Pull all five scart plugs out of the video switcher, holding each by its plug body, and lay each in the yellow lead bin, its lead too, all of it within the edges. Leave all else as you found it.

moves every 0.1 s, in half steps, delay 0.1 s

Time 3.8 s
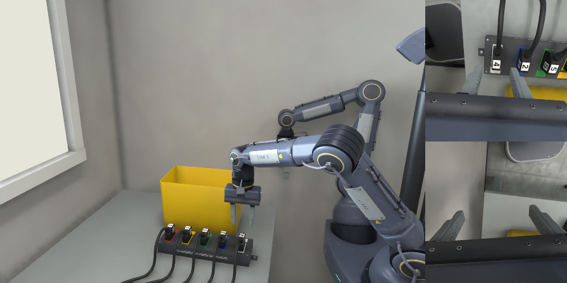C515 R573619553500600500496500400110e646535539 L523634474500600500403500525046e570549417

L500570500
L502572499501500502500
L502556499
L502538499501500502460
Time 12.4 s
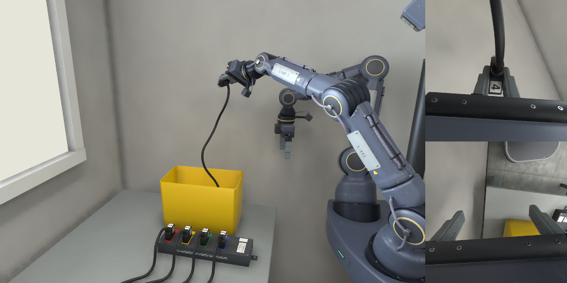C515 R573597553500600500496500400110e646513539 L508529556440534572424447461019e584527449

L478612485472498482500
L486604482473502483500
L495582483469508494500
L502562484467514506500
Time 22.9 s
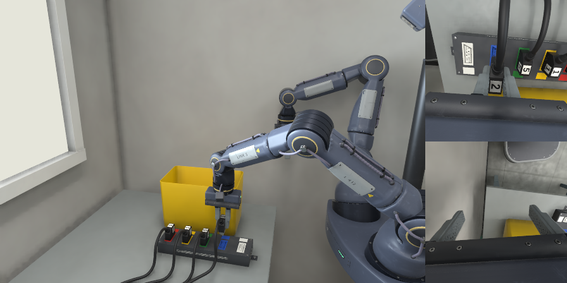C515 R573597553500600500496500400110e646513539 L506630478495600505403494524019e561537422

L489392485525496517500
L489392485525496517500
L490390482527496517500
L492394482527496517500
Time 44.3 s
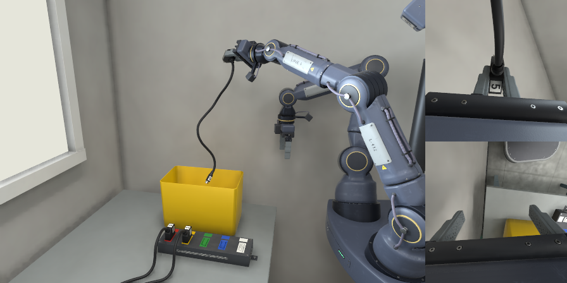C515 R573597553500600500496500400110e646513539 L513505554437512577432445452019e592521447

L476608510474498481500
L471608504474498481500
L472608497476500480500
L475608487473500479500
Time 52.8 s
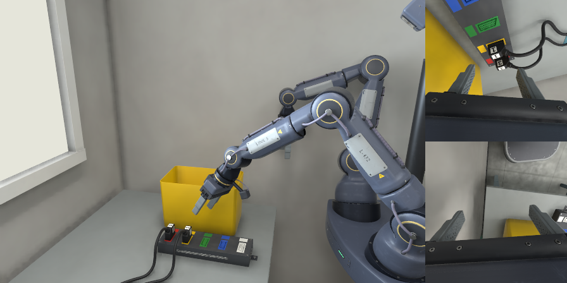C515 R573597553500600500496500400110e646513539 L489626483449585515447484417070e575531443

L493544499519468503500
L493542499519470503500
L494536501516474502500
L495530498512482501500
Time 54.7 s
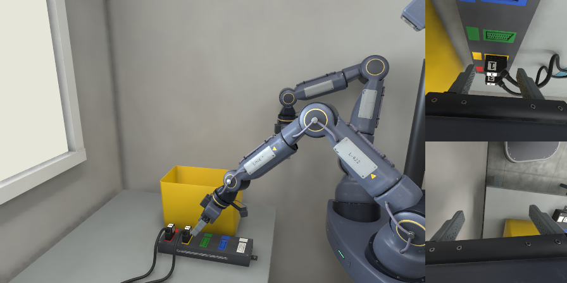C515 R573597553500600500496500400110e646513539 L483643484444581514475500403070e569543455

L476536504501500502500
L482528504
L490514502501500502460
L496506500500500500460
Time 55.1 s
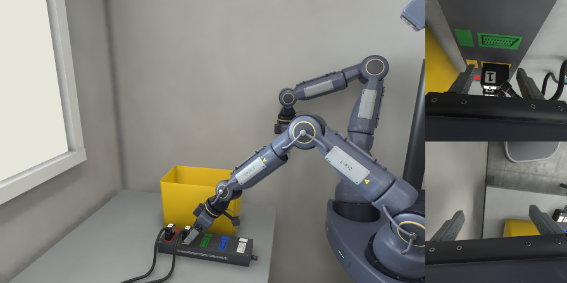C515 R573597553500600500496500400110e646513539 L479650485443581514475500403070e565549456

L499502498500500500460
L501500497500500500460
L501498497500500500460
L501498497500500500490
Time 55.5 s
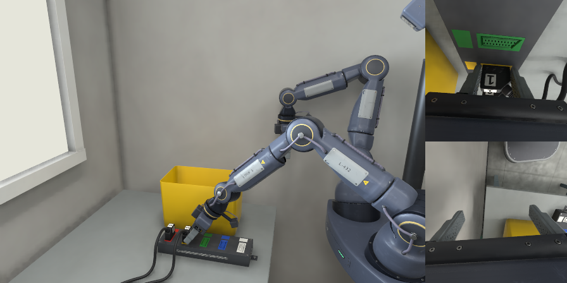C515 R573597553500600500496500400110e646513539 L478651486443581514475500403046e564550456

L501498497500500500490
L501498497500500500490
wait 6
L501490497501500502500
L501482497
L501468497
L501452497
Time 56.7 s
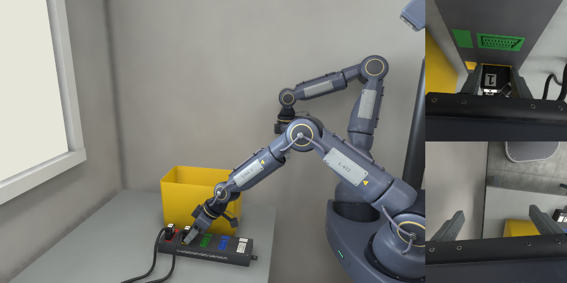C515 R573597553500600500496500400110e646513539 L478651486444582514475500403046e565549455

L501428497500500504500
L503418497501500502500
L499410494508500503500
L495398489518500505500
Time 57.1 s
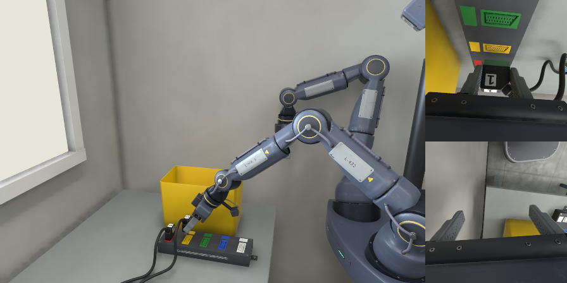C515 R573597552500600500496500400110e646513539 L478636485443580516475501403046e569539450

L495390483523500507500
L494388481525500507500
L496388480525500507500
L496390480524500505500
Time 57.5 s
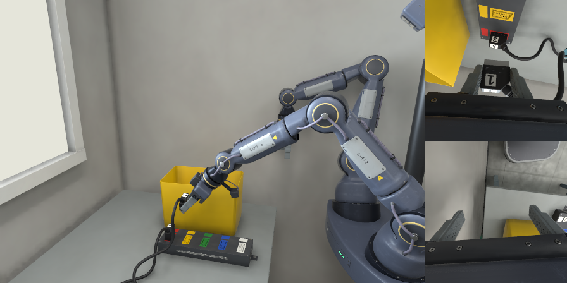C515 R573597552500600500496500400110e646513539 L476615482439575527475514404046e572530437

L496388480524500505500
L497390479524502505500
L498388477524502505500
L498390477523500503500
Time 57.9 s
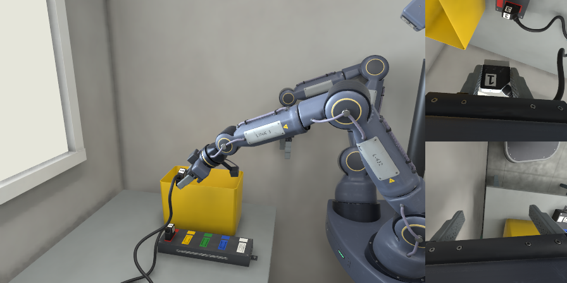C515 R573597553500600500496500400110e646513539 L475588478437565542474533409046e578522416

L500390480523500503500
L503390481523502503500
L505388481525502502500
L506390484525502502500
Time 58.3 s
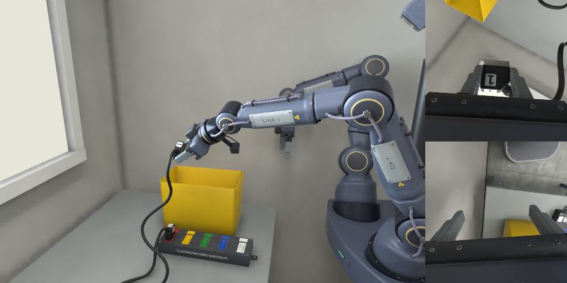C515 R573597552500600500496500400110e646513539 L475564473436556553473548416046e582520406

L508386488524502505500
L509386492524502505500
L512386497525502502500
L514388498525502502500
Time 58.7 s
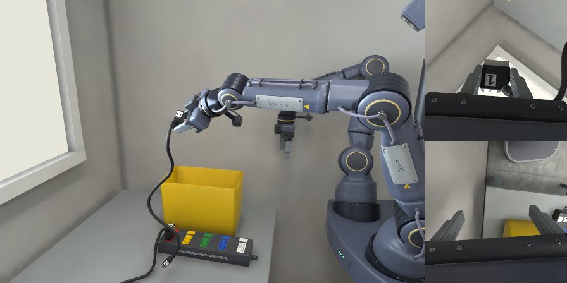C515 R573597552500600500496500400110e646513539 L476540471436544563471562427046e585519402

L518386501526502504500
L520388506526502504500
L522388515526502504500
L526390524526502504500
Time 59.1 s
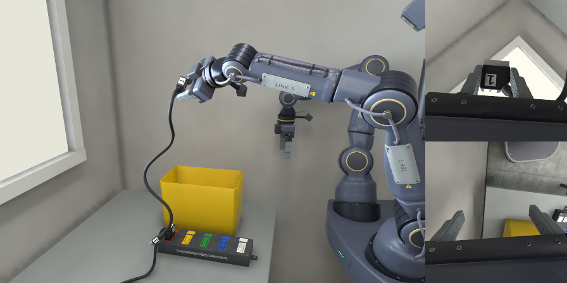C515 R573597552500600500496500400110e646513539 L479518472436532570469573439046e587518401

L532394534524502505500
L535402546523500503500
L538412557523500503500
L541426569521500502500
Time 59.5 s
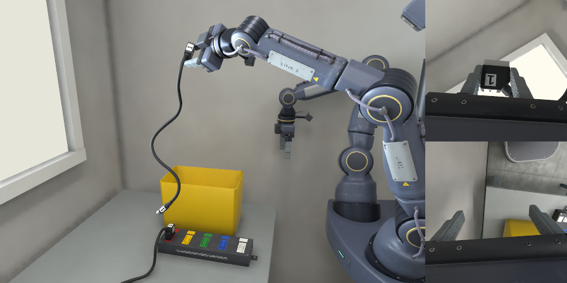C515 R573597552500600500496500400110e646513539 L486493481436515576468584456046e588517407

L544440581519498503500
L547454586518498505500
L548470590516498506500
L548480590515496504500
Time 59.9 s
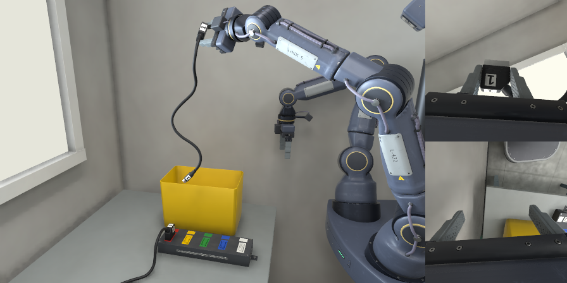C515 R573597552500600500496500400110e646513539 L495482497436505577466588466046e591515413

L547488593513496501500
L546492594513498501500
L541492584512500501500
L537494575511500500500
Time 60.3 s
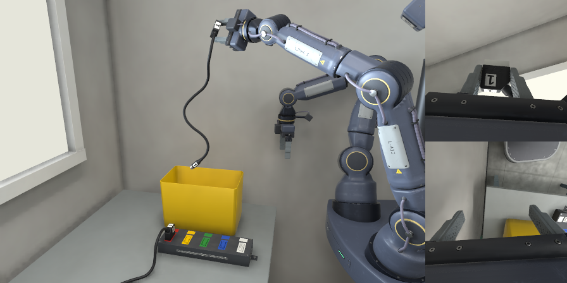C515 R573597553500600500496500400110e646513539 L506479520434495575466591476046e596514427

L533494566508500499500
L530494559506500499500
L525494548506500499500
L519496538506500499500
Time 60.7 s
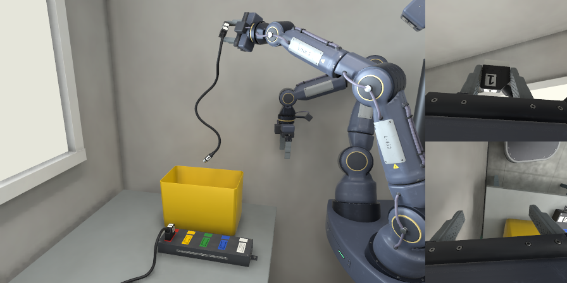C515 R573597553500600500496500400110e646513539 L512478534434492575467593481046e599515438

L516496526504500500500
L512496517503500501500
L508496509
hold
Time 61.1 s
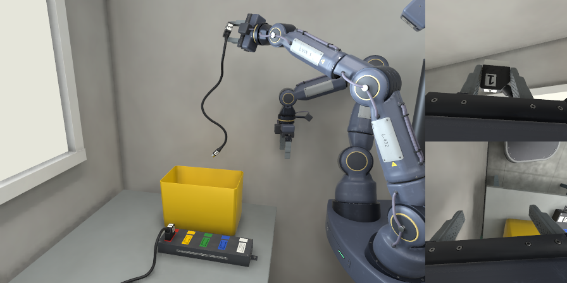C515 R573597553500600500496500400110e646513539 L515478540434490575467593484046e600516443

L503498497
hold
hold
hold
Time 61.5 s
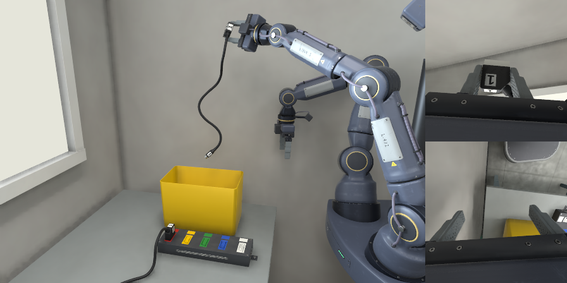C515 R573597553500600500496500400110e646513539 L515478541434490575467593484046e600516443

L502498495
hold
hold
hold
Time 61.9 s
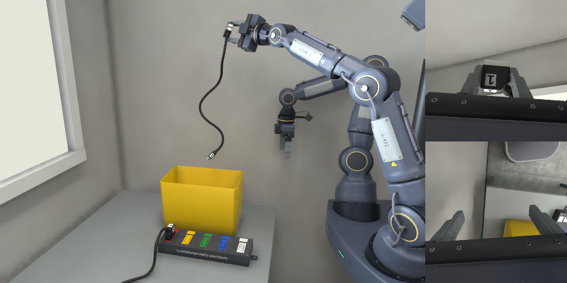C515 R573597553500600500496500400110e646513539 L515478540434490575467593484046e600516443

hold
hold
L501526502496500495500
L495556509489500490500
